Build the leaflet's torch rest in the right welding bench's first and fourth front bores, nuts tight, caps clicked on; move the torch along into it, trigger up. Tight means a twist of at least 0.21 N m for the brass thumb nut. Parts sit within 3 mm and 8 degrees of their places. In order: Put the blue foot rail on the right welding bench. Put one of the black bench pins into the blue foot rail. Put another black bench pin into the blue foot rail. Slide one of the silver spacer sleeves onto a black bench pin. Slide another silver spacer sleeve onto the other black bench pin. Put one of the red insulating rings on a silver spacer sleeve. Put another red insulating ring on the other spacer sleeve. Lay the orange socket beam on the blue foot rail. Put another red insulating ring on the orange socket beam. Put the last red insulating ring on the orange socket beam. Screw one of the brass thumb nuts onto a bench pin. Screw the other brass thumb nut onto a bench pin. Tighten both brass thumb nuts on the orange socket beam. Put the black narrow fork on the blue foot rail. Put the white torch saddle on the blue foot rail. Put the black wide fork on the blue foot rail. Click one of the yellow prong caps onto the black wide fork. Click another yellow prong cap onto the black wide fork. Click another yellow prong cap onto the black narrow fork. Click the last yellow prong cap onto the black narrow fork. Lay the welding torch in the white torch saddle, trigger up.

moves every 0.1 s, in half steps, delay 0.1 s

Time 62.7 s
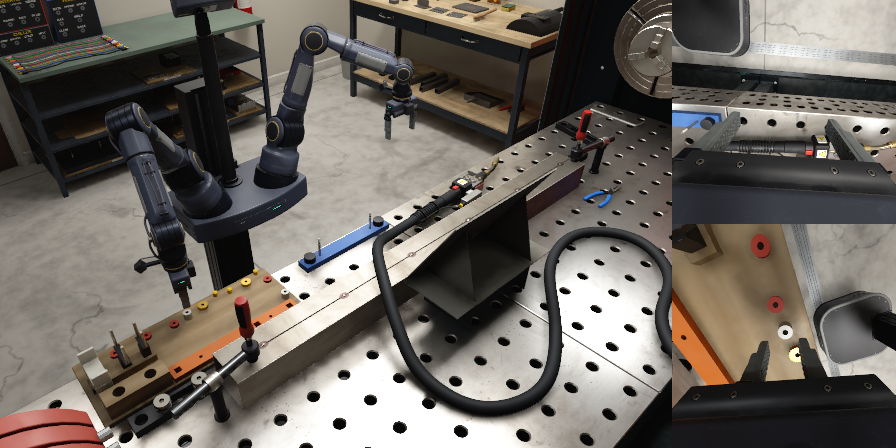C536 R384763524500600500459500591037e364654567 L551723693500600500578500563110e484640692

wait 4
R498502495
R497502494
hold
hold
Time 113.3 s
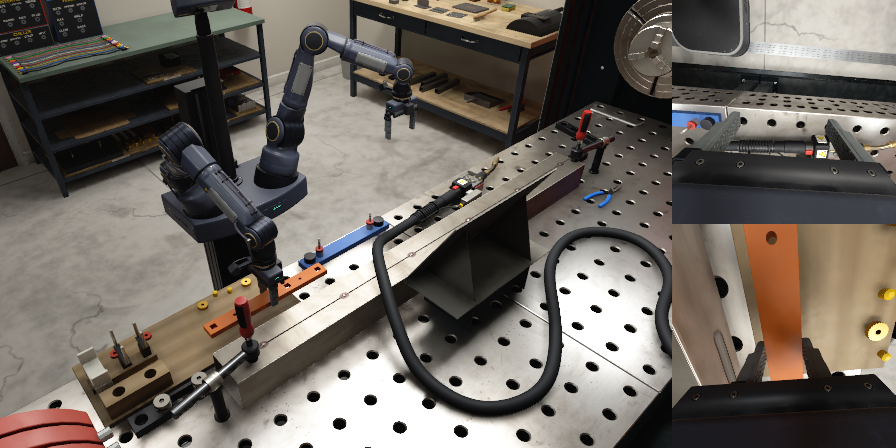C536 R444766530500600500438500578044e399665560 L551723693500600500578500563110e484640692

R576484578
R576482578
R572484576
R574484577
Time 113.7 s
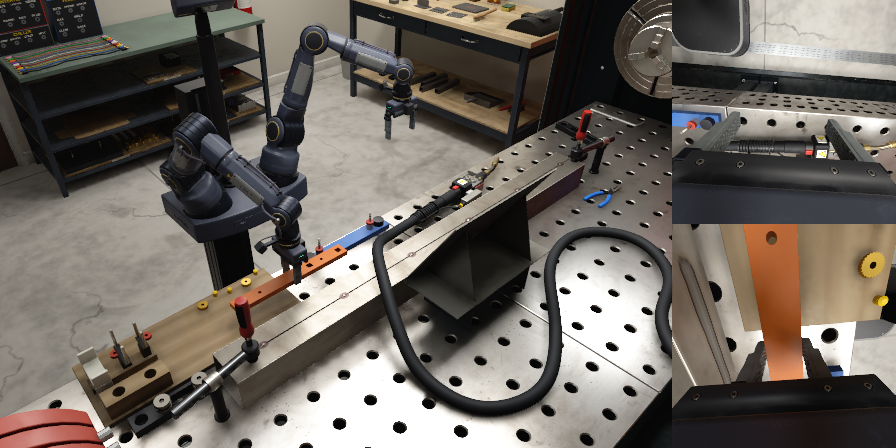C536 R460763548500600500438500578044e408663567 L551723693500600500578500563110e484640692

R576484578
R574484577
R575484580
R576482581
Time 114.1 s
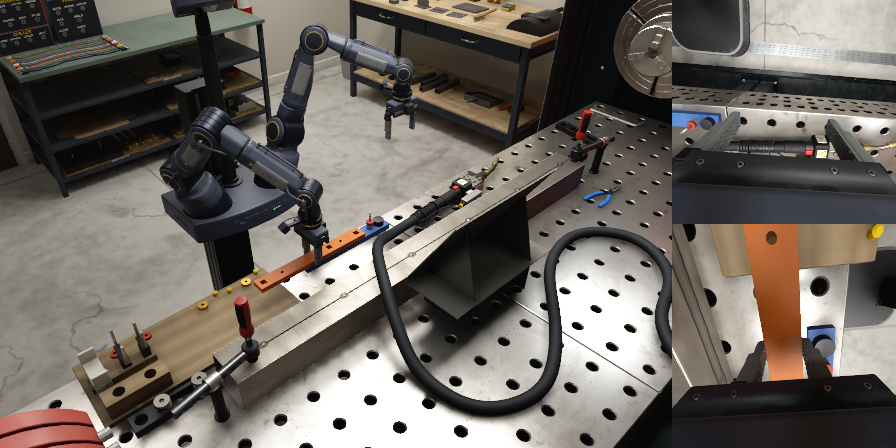C536 R475760566500600500438500578044e417663574 L551723693500600500578500563110e484640692

R576484578
R570486575
R568486572
R552488551
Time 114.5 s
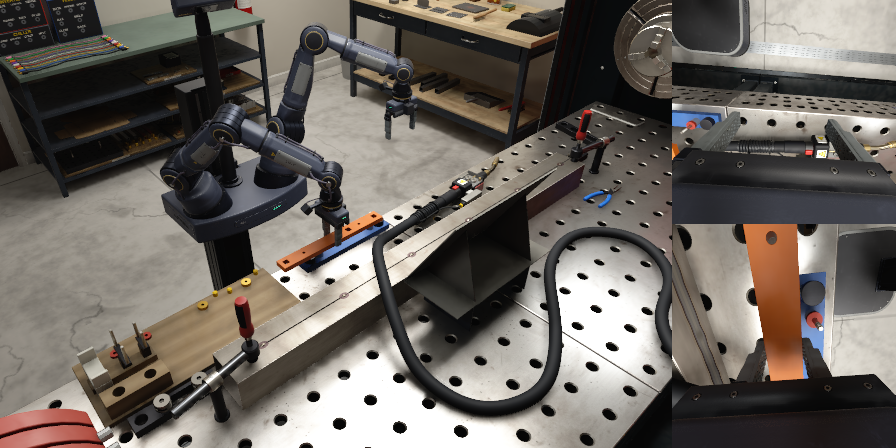C536 R490757584500600500437500578044e428665583 L551724693500600500578500563110e484640692

R534490533
R520494513
hold
hold
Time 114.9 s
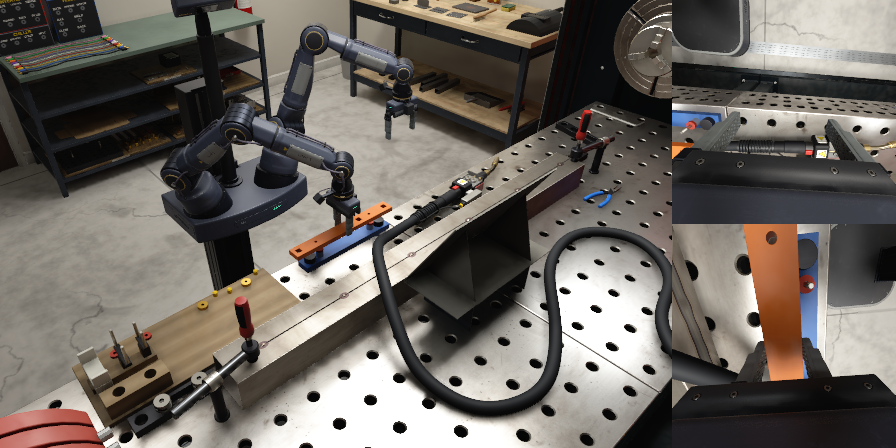C536 R497756592500600500437500578044e432667588 L551724693500600500578500563110e484640692

hold
R507498513
R510500528
R510502544
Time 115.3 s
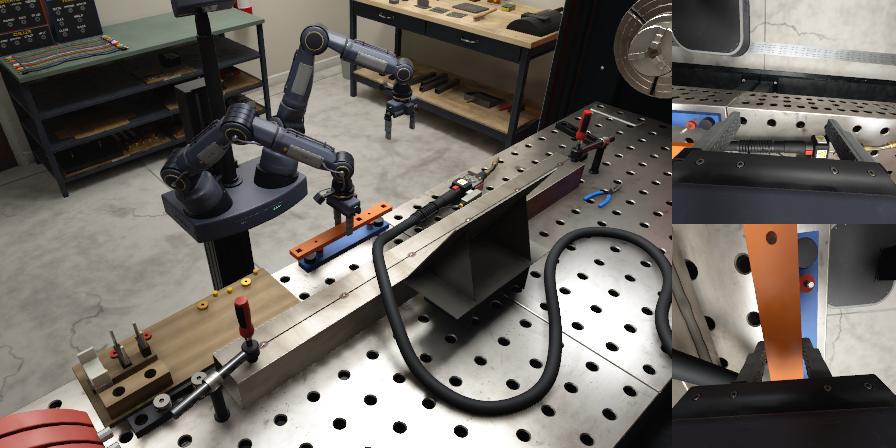C536 R497756593500600500437500578044e433667588 L551724693500600500578500563110e484640692

R510504551
R511504547
R508502534
R506498517
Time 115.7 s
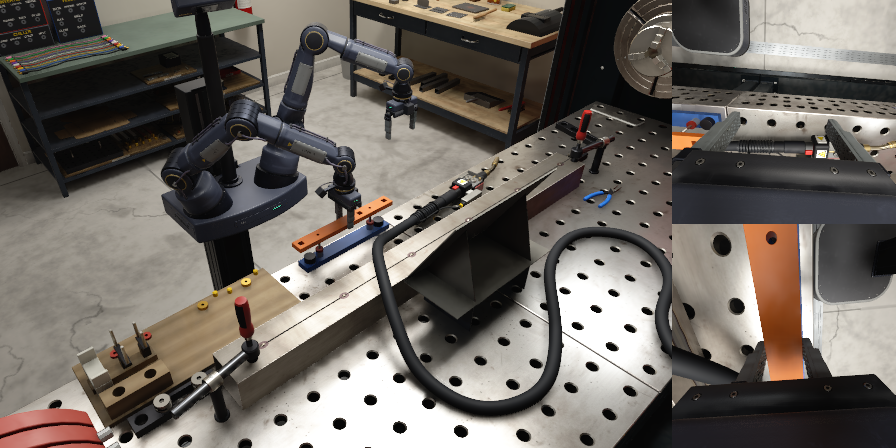C536 R498757604500600500437500578044e435666593 L551724693500600500578500563110e484640692

R506498506
R505502498
R505506498
R505510496
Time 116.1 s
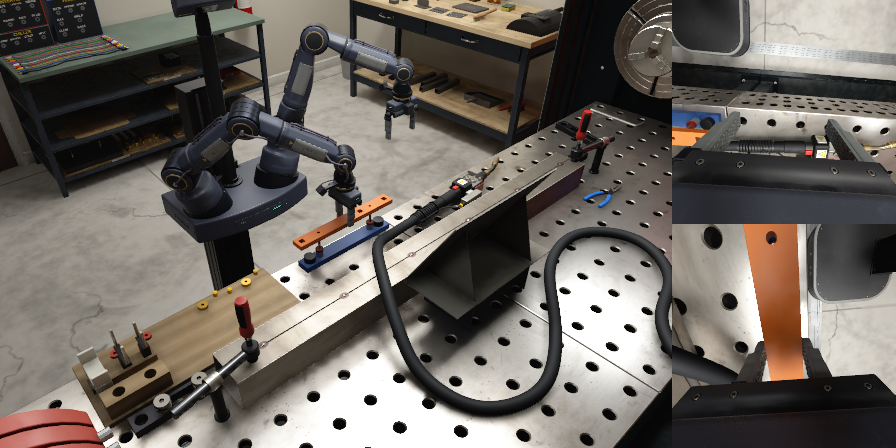C536 R498758607500600500437500578044e435666594 L551724693500600500578500563110e484640692

R505512496
R504512497
R505508498
hold
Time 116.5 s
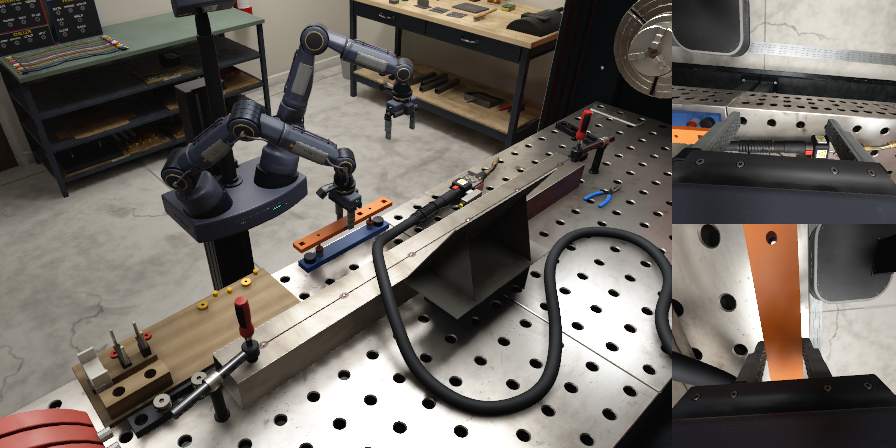C536 R498760606500600500437500578044e436667594 L551723693500600500578500563110e484640692

R505510498
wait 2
R504498500
R504488500
R505478498
R506472497
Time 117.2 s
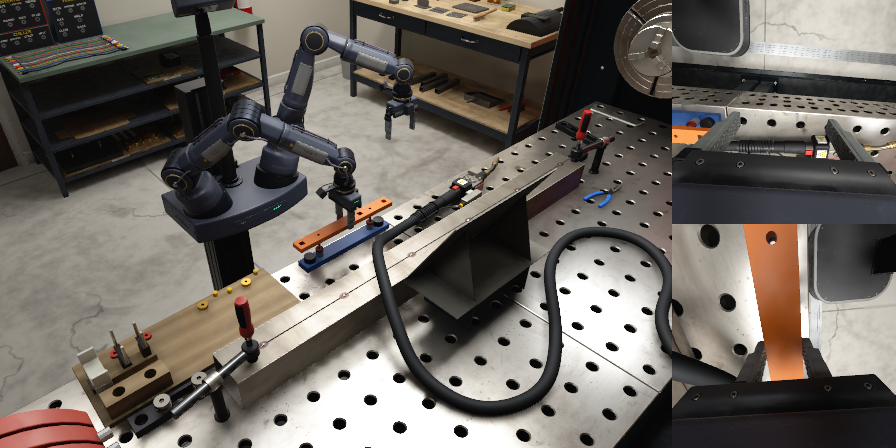C536 R498760606500600500437500578044e436667594 L551724693500600500578500563110e484640692

R505480498
hold
hold
hold
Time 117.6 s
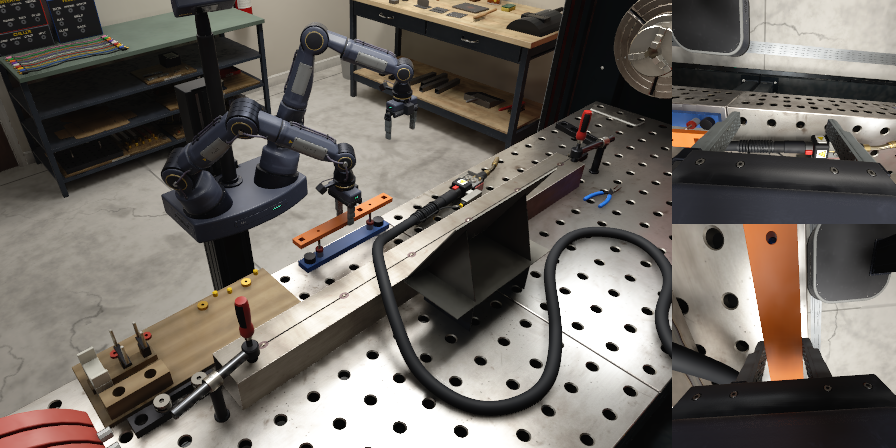C536 R498756607500600500437500578044e435666594 L551724693500600500578500563110e484640692

hold
hold
R506496497
hold
R505496498
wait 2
R505502498
R505506498
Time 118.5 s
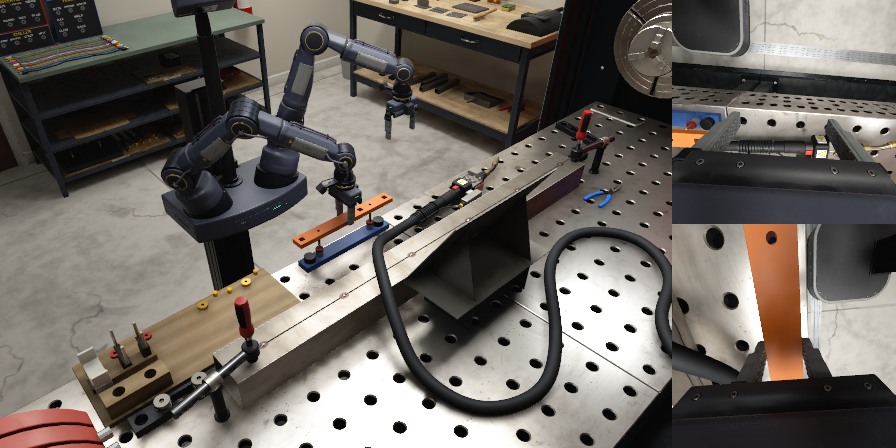C536 R498756607500600500437500578044e435666594 L551724693500600500578500563110e484640692

R505510498
R505510496
R504510497
R505510498
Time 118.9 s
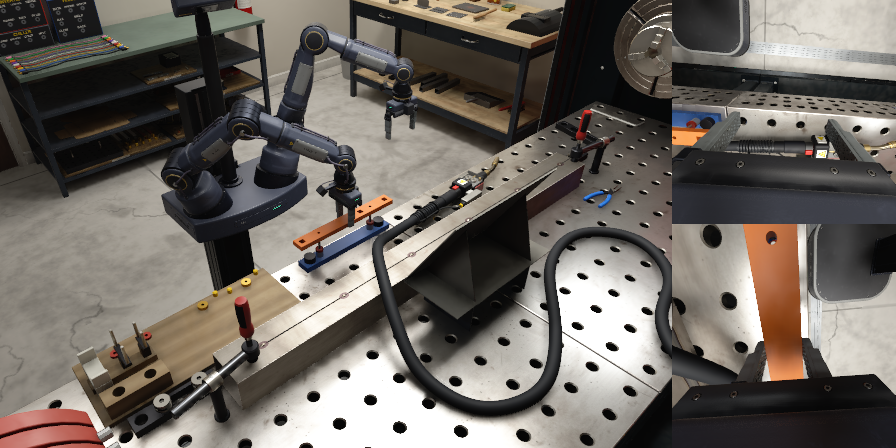C536 R499759607500600500437500578044e436667594 L551724693500600500578500563110e484640692

R505510498
R505510498
hold
hold
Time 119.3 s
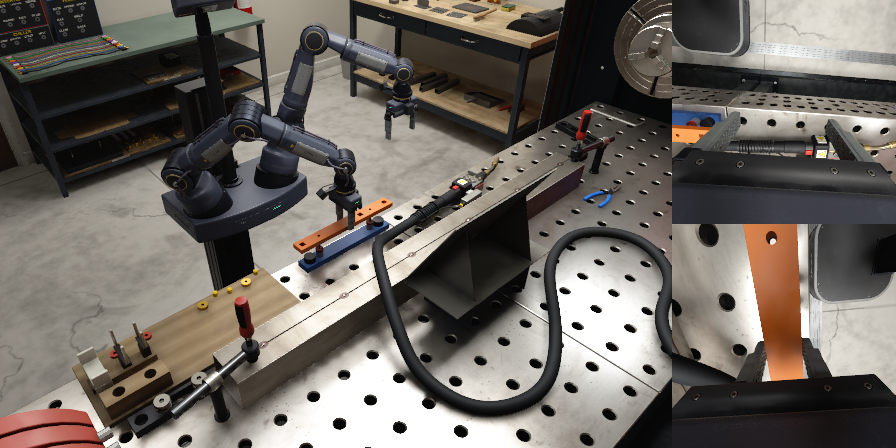C536 R499761607500600500437500578044e437668594 L551724693500600500578500563110e484640692

hold
R506502497502500505500
R508508498502500508500
R511514497502500505500
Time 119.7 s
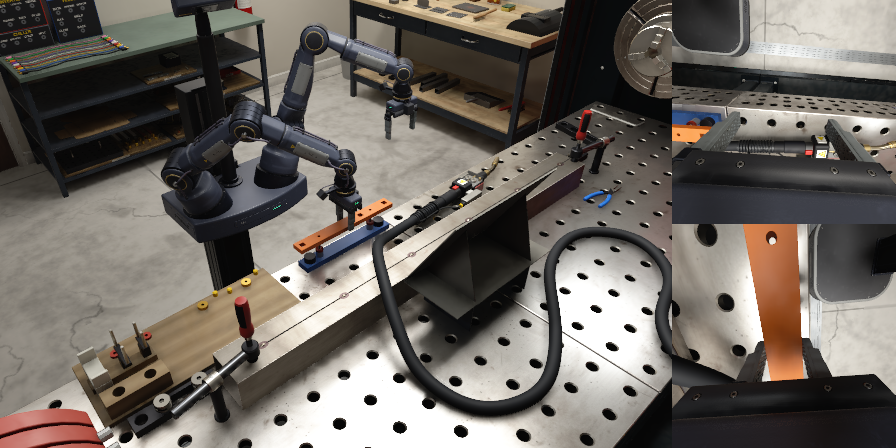C536 R499762607499600501437499578044e437669594 L551724693500600500578500563110e484640692

R508514498501500503500
R508512498
R508510498
R509506496
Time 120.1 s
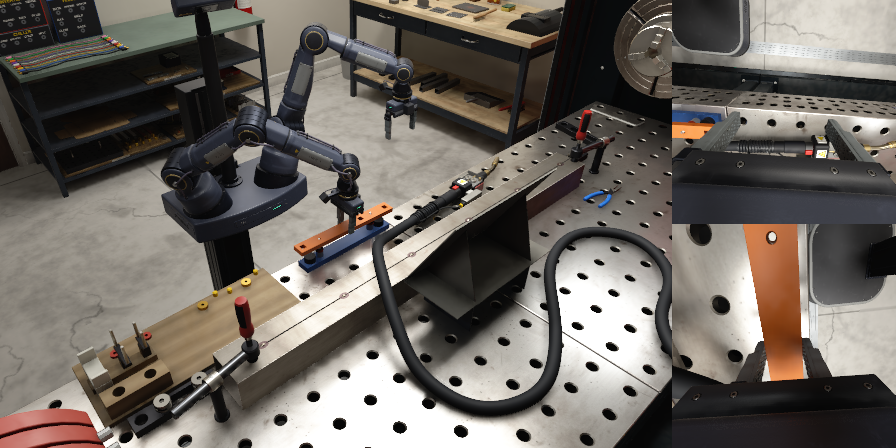C536 R499765607495600502438496578044e440672594 L551724693500600500578500563110e484640692

hold
hold
hold
R506504497498498495500e471446532
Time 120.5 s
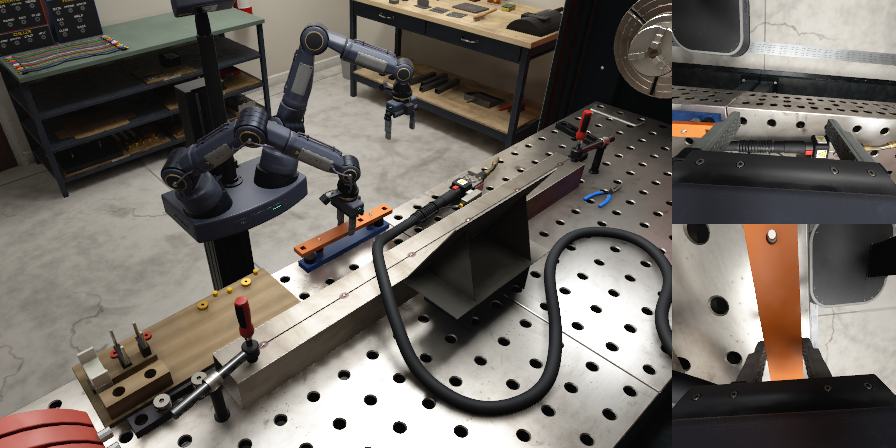C536 R499766607495600502438496578044e440672594 L551724693500600500578500563110e484640692

R504510497499498490500
R503514499498500492500
R502516496499500497510
R503510499
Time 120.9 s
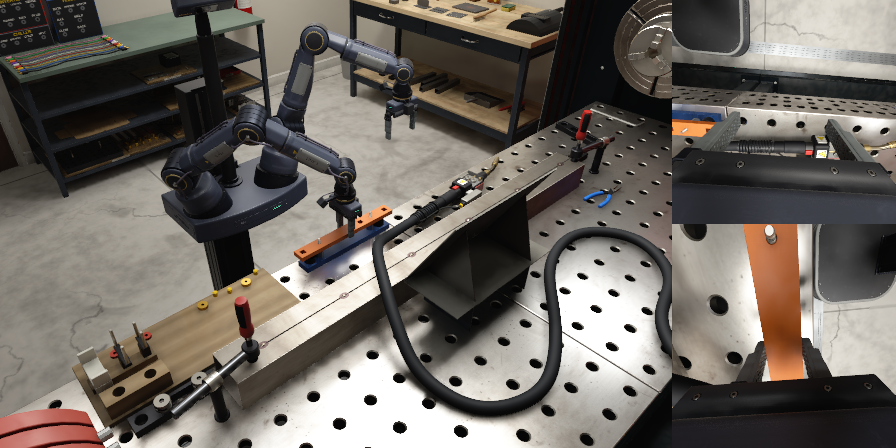C536 R499769607500600500437500578044e439671595 L551724693500600500578500563110e484640692

hold
hold
hold
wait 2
R506488497
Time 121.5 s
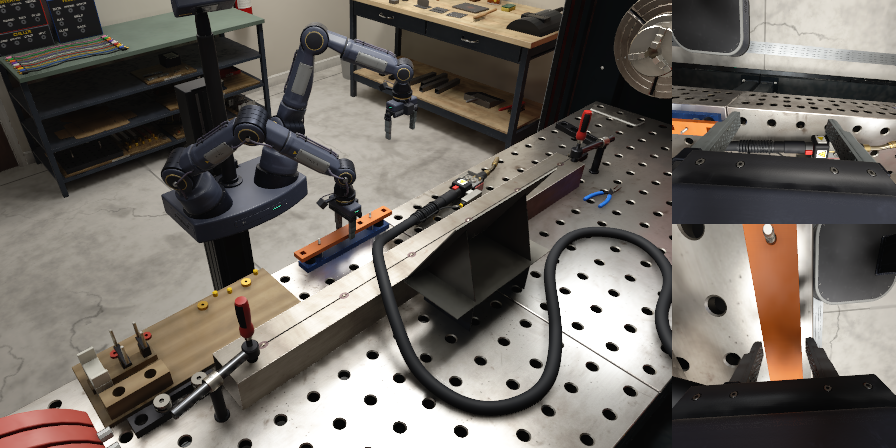C536 R498770607500600500437500578054e439671594 L551724693500600500578500563110e484640692

R505470496
R494444490500502500500
R478434481500506500497
R455450461501514498500
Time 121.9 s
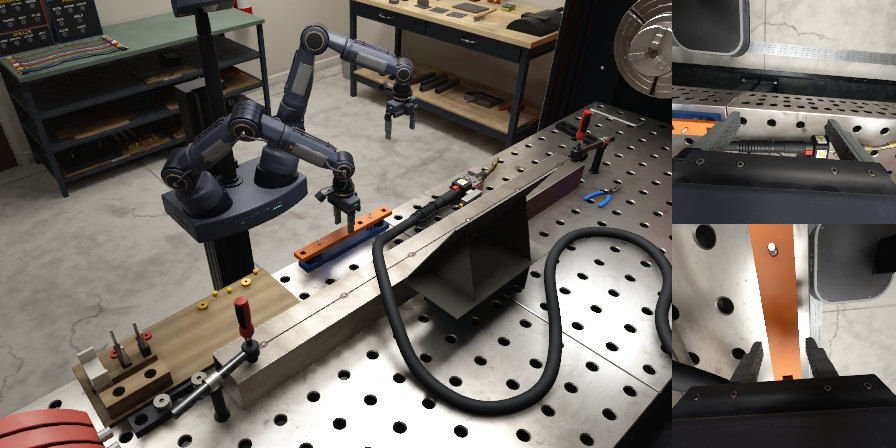C536 R497761605500600500438500578054e436667594 L551724693500600500578500563110e484640692

R432478444501520498500
R418494437503524499500
R418504437503524499500
R417506436503524499500
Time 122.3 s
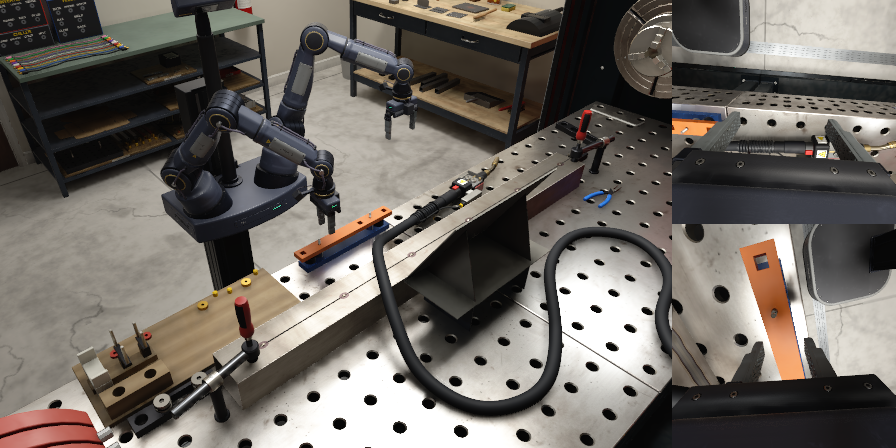C536 R481756594502600501451500587051e423657589 L551724693500600500578500563110e484640692

R416506433501524498500
R418506434501524498500
R416508433501524498497
R416508433501524498500
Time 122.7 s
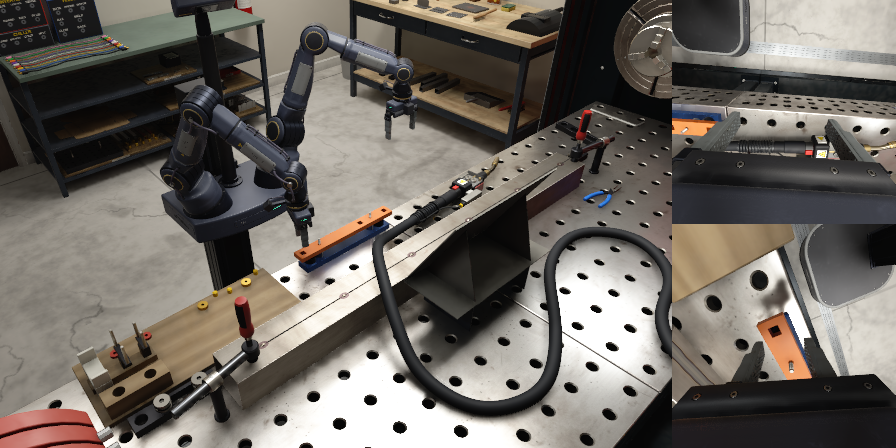C536 R462757581505600502467500594051e409651583 L551724693500600500578500563110e484640692

R414506432501524498496
R414506432501524498500
R414506432501524498500
R416506433501522498500
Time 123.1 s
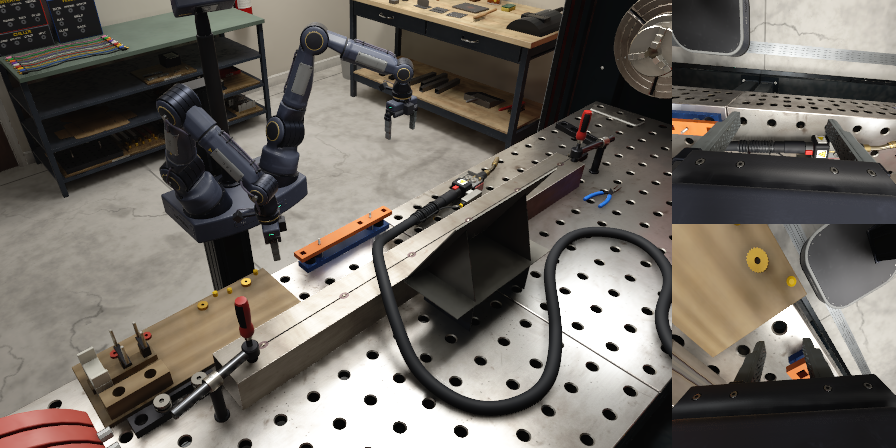C536 R443759567507600501485500599047e396648579 L551724693500600500578500563110e484640692

R416506433499522497500
R415506430499524497500
R417506431500524500497
R413506429498524499500
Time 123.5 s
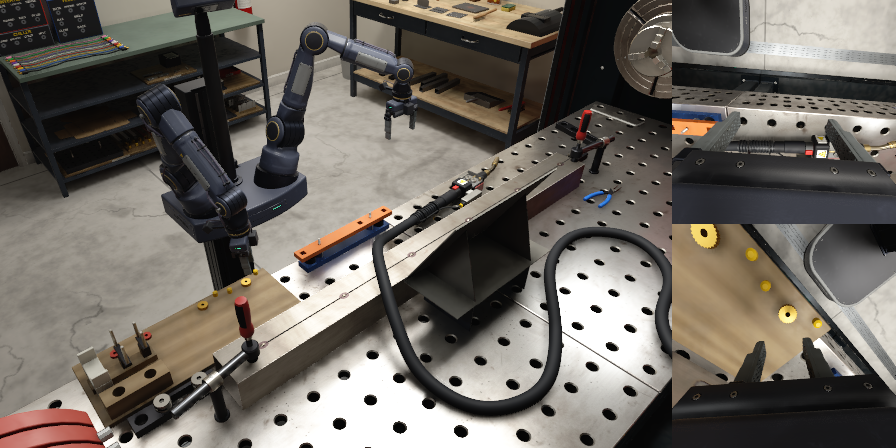C536 R424760554510600500502499600047e383647577 L551724693500600500578500563110e484640692

R413506429499524497500
R412506431499524497500
R412506431498524499500
R409506429498524499500
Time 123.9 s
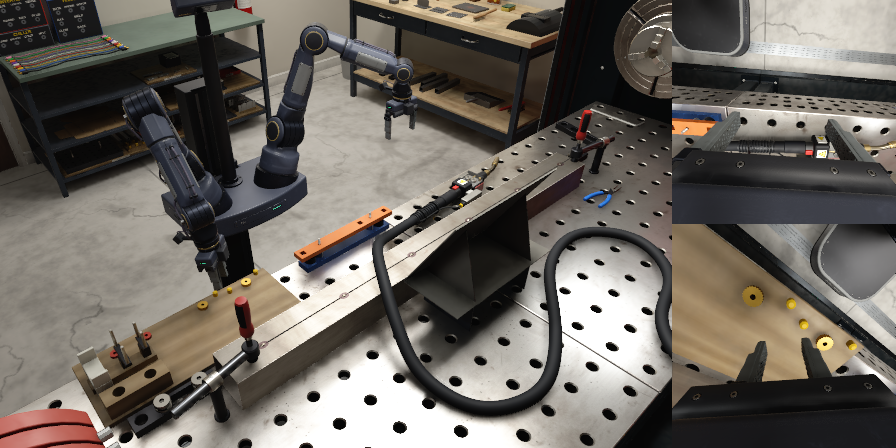C536 R405761540512599498520500598044e374647575 L551724693500600500578500563110e484640692

R410506427499524497500
R412506428499524497500
R412506431498524499496
R412506431498524499500
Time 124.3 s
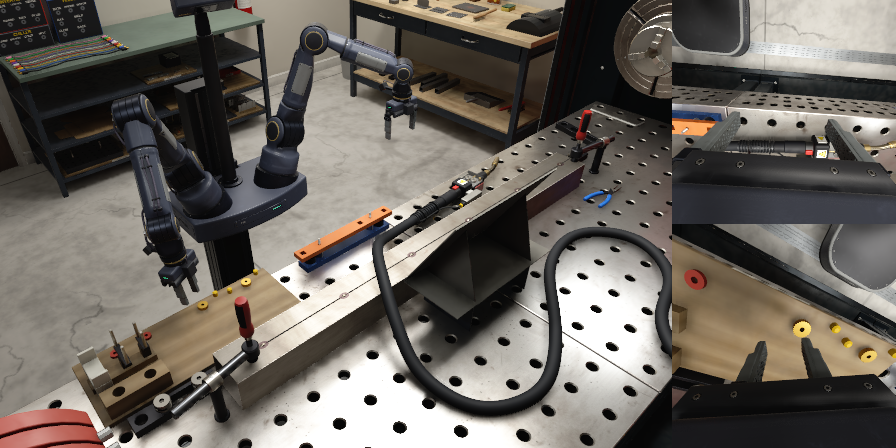C536 R386762526513599495538500593044e367650572 L551723693500600500578500563110e484640692

R411508433499524497500
R418508437499522497500
R427506442498520499500
R442504452498516499500e468486526
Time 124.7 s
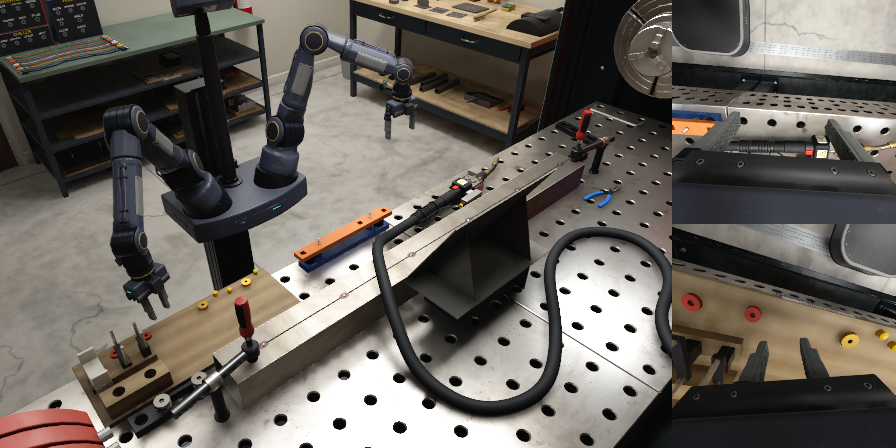C536 R368763513514599492553499585040e363654567 L551723693500600500578500563110e484640692

R456506464498510499500
R476504478498506499500
R491504491
hold
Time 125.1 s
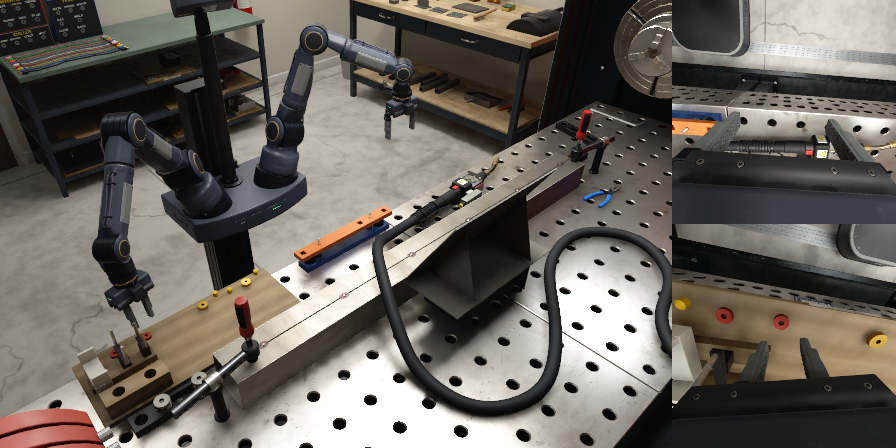C536 R360763507514598490558500581040e361657564 L551723693500600500578500563110e484640692

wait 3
R498502495
R497502494
hold
R498504495
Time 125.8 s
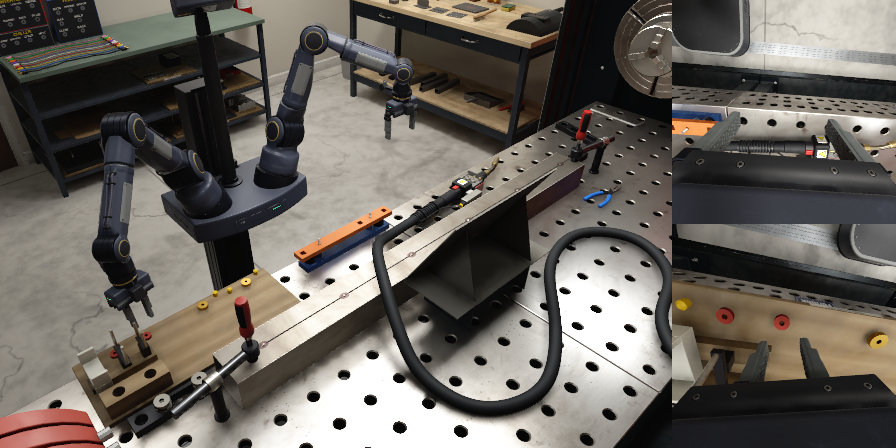C536 R360763507514598490558500581040e361657564 L551723693500600500578500563110e484640692

hold
hold
R497512496
R497524496
R497540496
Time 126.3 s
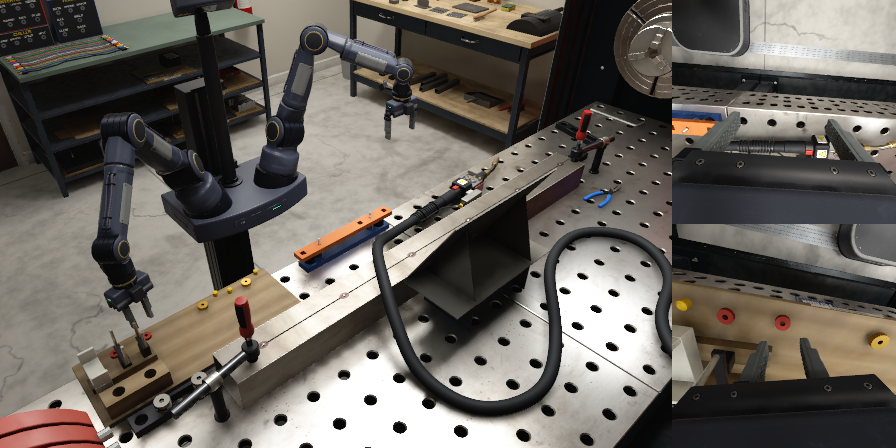C536 R360764507514598490558500581040e361658564 L551723693500600500578500563110e484640692

R498550495
R498552495
R498546495
R497534496
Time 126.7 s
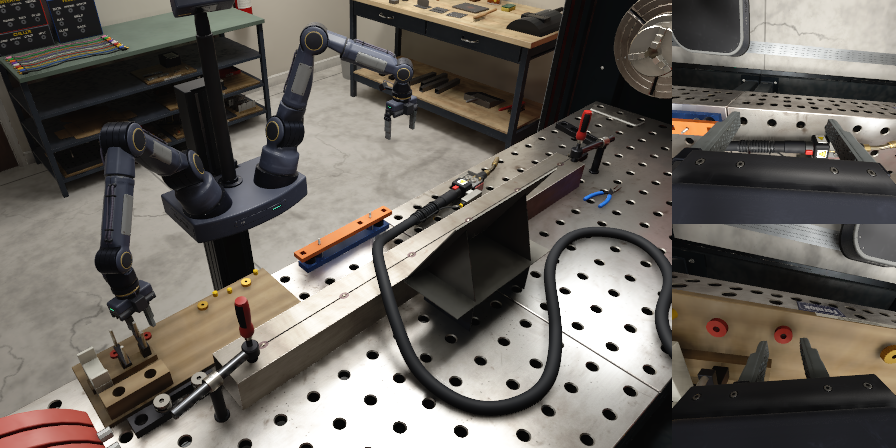C536 R359774507514598490558500581040e361662559 L551723693500600500578500563110e484640692

R500522496
R500512496
hold
hold
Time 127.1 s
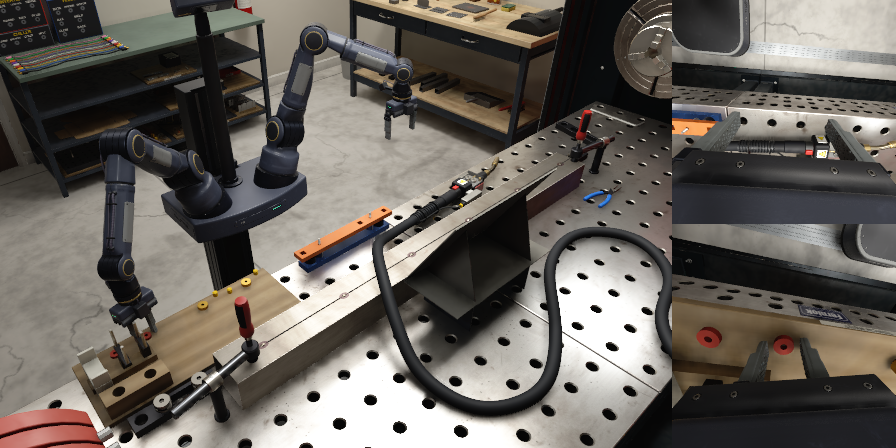C536 R359778507514598490558500581040e361665557 L551723693500600500578500563110e484640692

R500502496502500501460
hold
R499504497
hold
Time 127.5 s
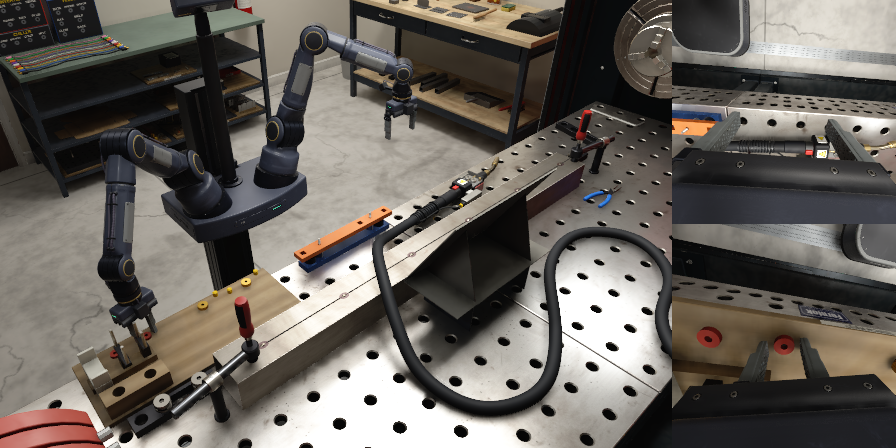C536 R359778507513599490558500581040e361665557 L551723693500600500578500563110e484640692

hold
hold
hold
hold
